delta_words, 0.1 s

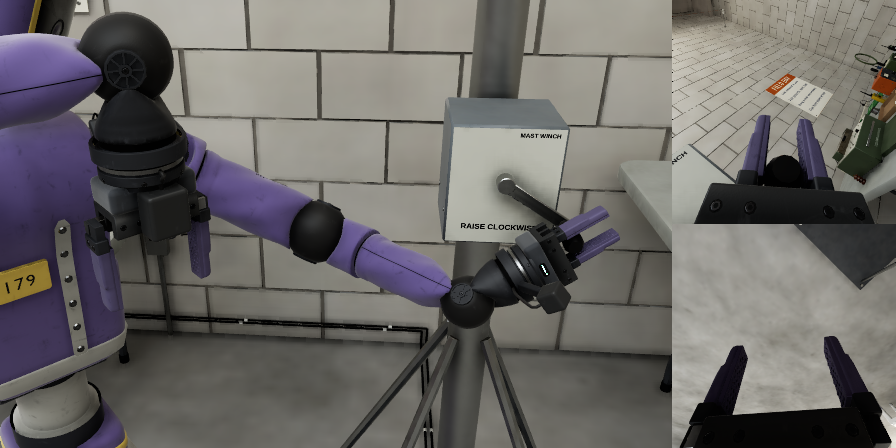R -147 286 468, 0 100 0, 76 0 65, 68. L 309 354 690, 85 -52 10, 52 85 -4, 23. Camera 1414, 0 45 89, 100 0 0

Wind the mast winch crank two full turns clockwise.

R right 2 down 1 L left 28 down 28 away 2 tipaway 0 close 8
